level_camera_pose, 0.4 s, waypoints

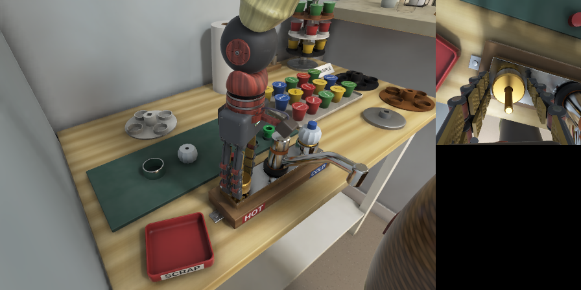R 43 386 372, 0 100 0, 57 0 82, 55. Camera 471, -1 62 78, 100 2 0
R511596343500600500557500582055

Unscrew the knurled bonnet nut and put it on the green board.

R511596343499600500600501505055
